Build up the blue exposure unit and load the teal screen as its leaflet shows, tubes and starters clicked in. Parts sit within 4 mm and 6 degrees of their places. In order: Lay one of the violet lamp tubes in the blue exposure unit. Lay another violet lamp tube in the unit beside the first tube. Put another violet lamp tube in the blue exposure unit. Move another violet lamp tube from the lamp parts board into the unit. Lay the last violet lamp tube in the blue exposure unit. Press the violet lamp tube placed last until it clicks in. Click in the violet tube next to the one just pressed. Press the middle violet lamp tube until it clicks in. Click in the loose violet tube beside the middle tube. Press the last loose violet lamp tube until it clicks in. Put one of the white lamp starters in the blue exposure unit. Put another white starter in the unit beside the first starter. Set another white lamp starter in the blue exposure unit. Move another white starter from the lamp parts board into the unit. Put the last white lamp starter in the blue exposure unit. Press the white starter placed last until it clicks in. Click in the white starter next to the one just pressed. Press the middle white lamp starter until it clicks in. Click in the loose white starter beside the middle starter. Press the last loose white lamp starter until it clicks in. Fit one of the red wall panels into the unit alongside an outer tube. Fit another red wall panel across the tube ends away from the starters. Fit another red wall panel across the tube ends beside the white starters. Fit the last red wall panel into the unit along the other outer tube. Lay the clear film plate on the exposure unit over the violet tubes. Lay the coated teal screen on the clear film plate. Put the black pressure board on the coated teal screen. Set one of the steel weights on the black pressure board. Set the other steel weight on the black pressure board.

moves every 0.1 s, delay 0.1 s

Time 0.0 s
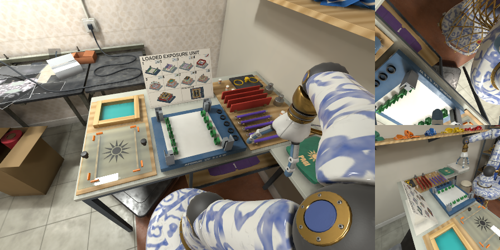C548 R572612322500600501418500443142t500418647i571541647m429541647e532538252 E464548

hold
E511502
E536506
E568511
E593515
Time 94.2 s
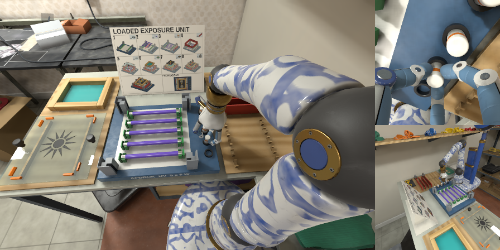C554 R520629333494600494600506501013t500485644i510506643m486508644e535530267 E495553

hold
Rt500531478i468481471m535475465
Rt500512494i487493493m514490492
R500500500t500499500i499500500m500500501
Rt500499500i501501500m499500500
Rt500499500m499501500
Rt500499499i501501499m499501499
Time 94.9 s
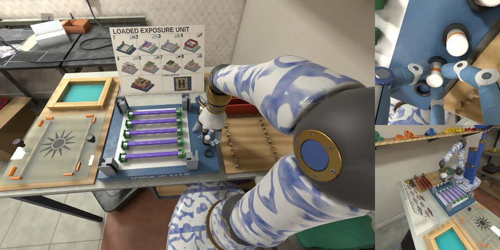C554 R520629333494600494600506501018t500482645i512507644m484509645e536530267 E495553

Rt500495500i507504501m495503500
R500498500t500489501i513507502m491505501
R500493501t500490502i512506503
R501482506t500494501i507504502
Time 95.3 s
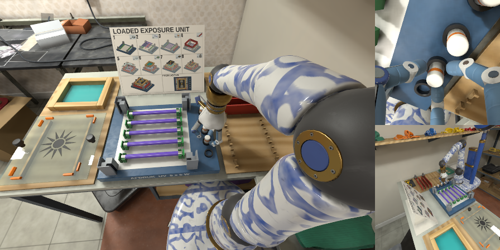C554 R520628333494600494600506501034t500474645i520512645m478513646e536530266 E495553

R503473512501501500500t500498501
R506478527503502501500
R508488541505503501500i501500501
R510496548506504500500
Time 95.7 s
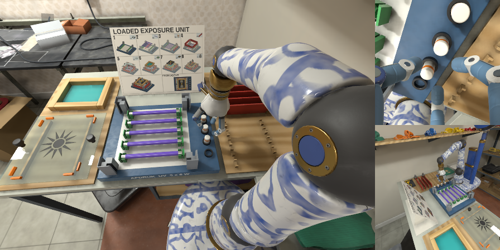C553 R522619342493600497600507499042t500470646i525515646m475515646e535530267 E495553

R511499549507505500500
R511501551507505501500
R511502550507504501500
R512502550507504501500
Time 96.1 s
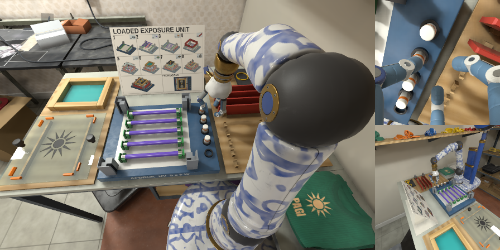C554 R527618363493600506599508493043t500470646i526515647m475515646e532532281 E495553

R511501550507505501500
R511501551508505501500
R511501550508504501500
R511501550507504501500
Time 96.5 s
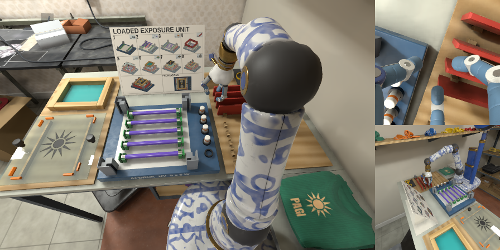C554 R533618385492598516599510487043t500470646i526515647m475515646e531536296 E495553

R512502550507505501500
R512502550508505502500
R512501550508505502500
R511501550508504502500
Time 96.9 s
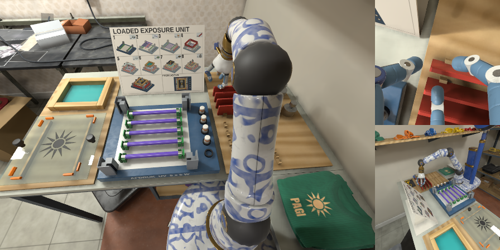C554 R538618407492596526597513482043t500470646i526515647m475515646e531544311 E495553

R511501550507504502500
R512501550507505502500
R512502550508505502500
R513505550508505503500
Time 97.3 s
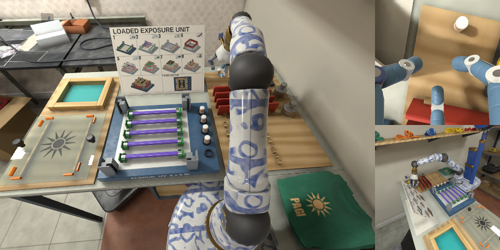C554 R543618429492593535596517477043t500470646i526515647m475515646e534556326 E495553

R513509547508504502500
R509519535506503502500
R504525522
R502518511502501501500
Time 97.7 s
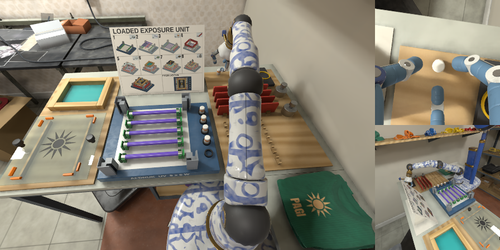C554 R547624446491590543594521474043t500470646i526515647m475515646e540575339 E495553

hold
R500499500
hold
R500501500t500503500i497498500m501499501
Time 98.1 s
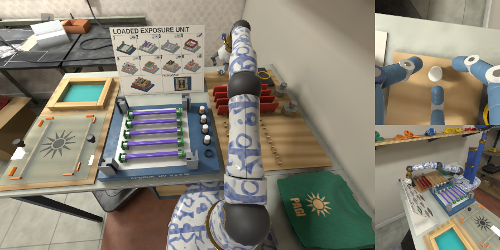C554 R547627448491589544594522474043t500470646i526515647m475515646e541579341 E495553

R499508499t500508500i492495500m506496501
R498516498501500499500t500512500i489494499m510494500
R498519497t500511500i493496500m511494500
R499518496t500505500i495497500m505497500
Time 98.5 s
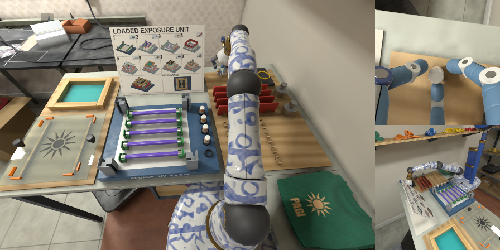C554 R547632448492589545594522474025t500480647i517510647m481511647e540577340 E495553

R500511498i499500500
R500504499t500516491i478488486m519489487
Rt500529481i464480469m534481471
Ri467481472m532482474
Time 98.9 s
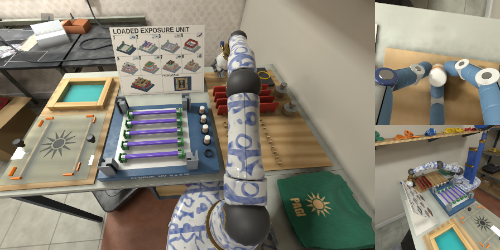C554 R547635447492589545594522474016t500484645i514508646m486507645e539576340 E495553

Rt500526483i468480472m531483474
R500497500t500528481i465478468m534481469
R500482500t500530479i463477464m536480466
R500467498500499500500t500531478i462476462m537479464
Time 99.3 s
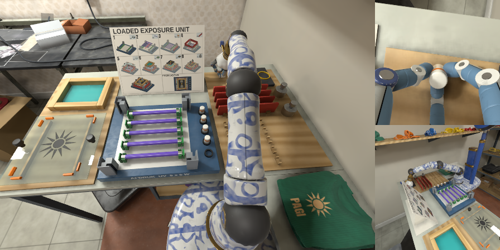C554 R547634447492589545594522474014t500486645i513509645m487507645e539576339 E495553

R497461486499495499500t500531477i462476461m538479463
R494465472498491499500t500532476i461475460m539479462
R492477459498487498500t500533475i460475457m540478459
R490490450497484498500i459474456m540478458
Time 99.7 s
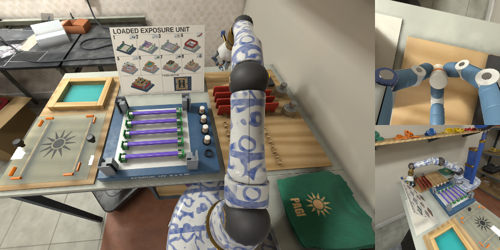C554 R545619439489590543596520483014t500486644i513509645m487507645e539567334 E495553

R489496447496483498500t500534474i459474455m541478457
R490497446496483498500
R490497446496483498500
R490497447497483499500
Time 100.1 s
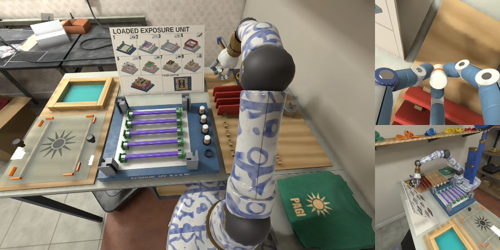C554 R540618415482592535598517506014t500486644i513509645m487507645e538549318 E495553

R491498447497482500500
R491497446497482500500
R491497447497483500500
R490498448498483500500
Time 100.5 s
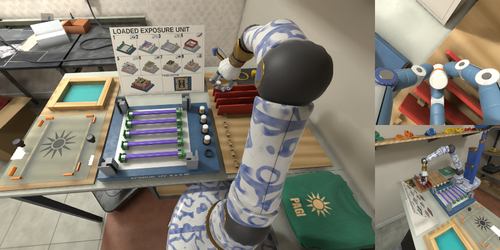C554 R536617392475593527594516531014t500486644i513509645m487507645e538538301 E495553

R491498447498482501500
R491497447498482502500
R491497447499482502500
R491497447499483502500
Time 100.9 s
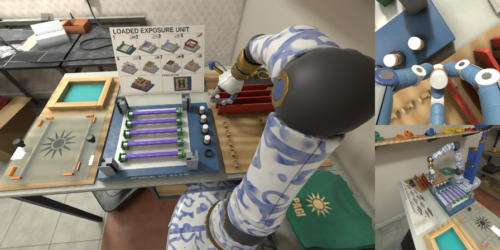C554 R531617369468593518582518554014t500486644i513509645m487507645e538533285 E495553

R491497447499483502500
R491498447499483503500
R491498447500483503500
R491498447500482503500
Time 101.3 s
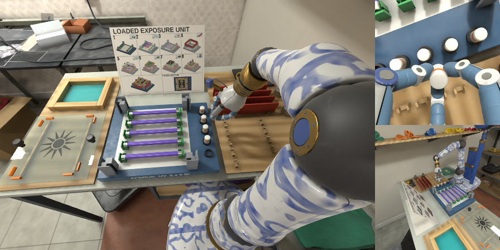C554 R527616345462592510566520572014t500486644i514509645m487507645e536530268 E495553

R491500447500483504500t500533475i460473455m540478458
R492505451500484504500
R494516464500488503500
R497525480499493501500
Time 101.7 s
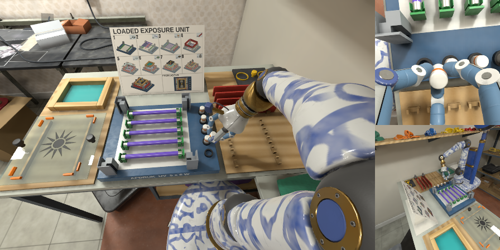C553 R522618324456590502546521586014t500486644i514508645m488507645e533531251 E495553

R499518492
hold
R500500500500500500500
hold
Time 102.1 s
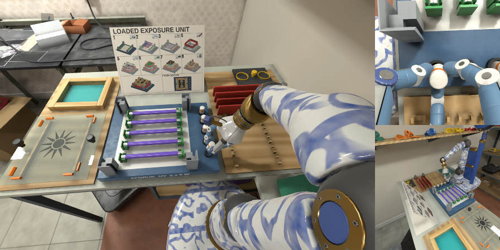C554 R522624320455589499542522588014t500486644i514508645m488507645e534531251 E495553

R500500500
R499502499500500496500
R498505499500500492500
R498505499500500490500
R498505499500500490500
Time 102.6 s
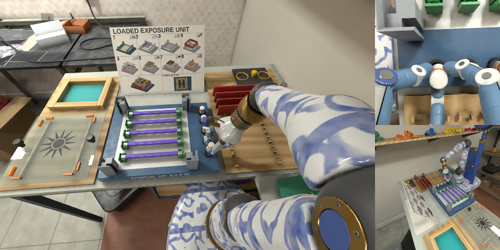C554 R521625320460592499543519588014t500486644i514508645m488507645e533531250 E495553

R498505498501500490500
R498505498501500491500
R499505499500499495500
R500505500
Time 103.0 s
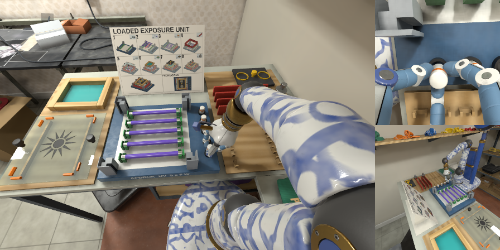C554 R521627319474597500546512588014t500486644i514508645m488507645e532532247 E495553

R501505500500500500500
R500505500i459473454m540479458
R500503500
hold
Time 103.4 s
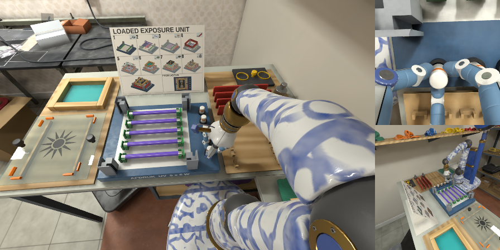C554 R521630319476597500546512588014t500486644i514508645m488507645e532532249 E495553

hold
R500499500t500526482i465478468m533482471
Rt500510495i486491492m513493493
R500499500t500499500i499500500m499500500
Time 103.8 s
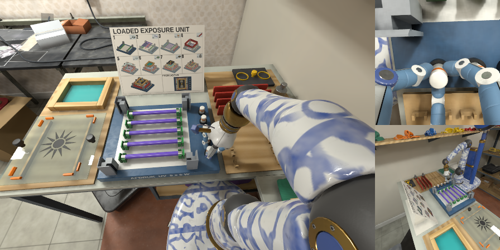C554 R521630319476597500546512588014t500486644i515507645m488508645e532532249 E495553

Rt500499500i500501500
Rt500499500i500501500m499501500
Rt500499499i501500499m499501499
R500497500t500497499i503501499m497502499
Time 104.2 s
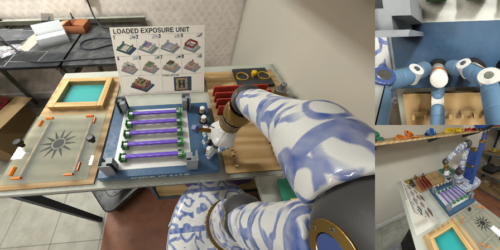C554 R521630319476597500546512588019t500483645i517509646m486509645e532532249 E495553

R501494500t500496499
R502490500t500497500m497502500
R501487501500500499500t500497502i502501501m497502502
R500486500500500496500t500497502i502502501m497501502
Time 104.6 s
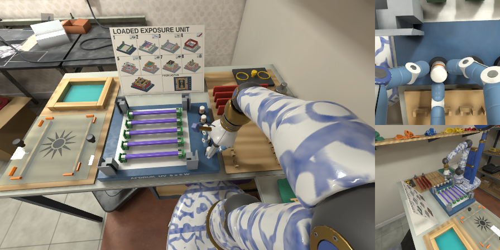C554 R522627319476597500546512588025t500479644i519510645m483511645e532532247 E495553

R498487500500500493500m497501501
R497491500500500490500t500498501
R497494500500500488500
R498497500500499488500
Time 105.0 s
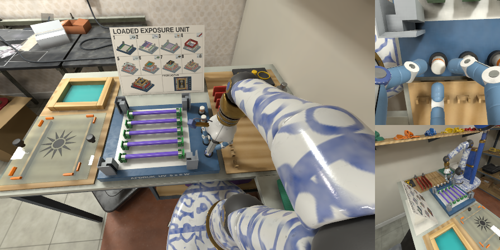C554 R521622319486599500547507588031t500477646i521512646m480512646e531533244 E495553

R498498500500499490500
R498499500500500494500
hold
hold
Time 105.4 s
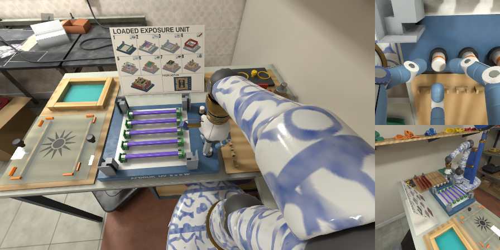C554 R521621319500600500547500588032t500476646i521512646m479512646e530533244 E495553

R501501500t500502500i499499500m501499500
R500502500t500505500i497498500m503498500
R500502500
Rt500505500i497498500m503498500
